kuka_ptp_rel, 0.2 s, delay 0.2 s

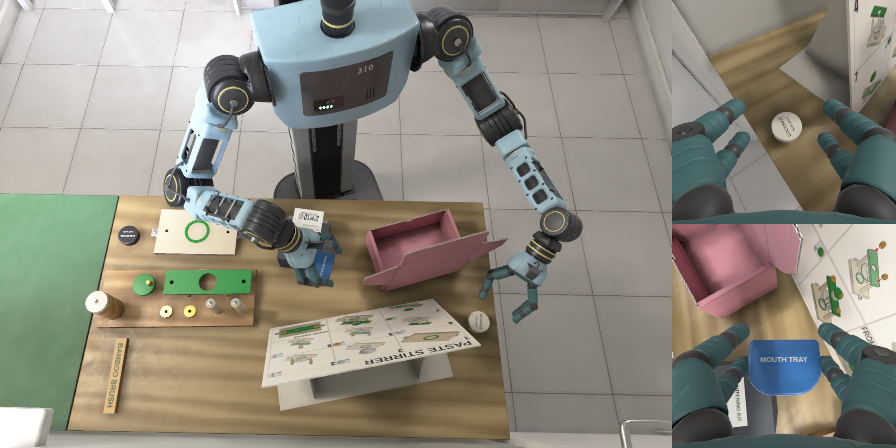R joints 15 38 -15 130 60 -94 76, 427 -140 165, 28 46 -84, 85 -52 0, 62, tips 19 -39 131, 19 39 131, -19 43 131, -19 -43 131. L joints 28 31 -12 79 75 -67 36, 616 221 110, 48 -65 -59, -81 -59 0, 70, tips 19 43 131, 19 -43 131, -19 -43 131, -19 43 131. Torso joints 688. Base. Camera 716 -211 1136, -36 12 -93, 30 96 0

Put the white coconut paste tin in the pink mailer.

R: PTP_REL {A1 2.28, A2 -5.00, A3 -6.75, A4 -2.93, A5 -2.84, A6 2.16, A7 -1.31}
R: SET_middle({middle_x 0.0, middle_y -1.0, middle_z 0.0})
R: SET_ring({ring_x 0.0, ring_y 2.1, ring_z 0.0})
L: GRIP(70.3)
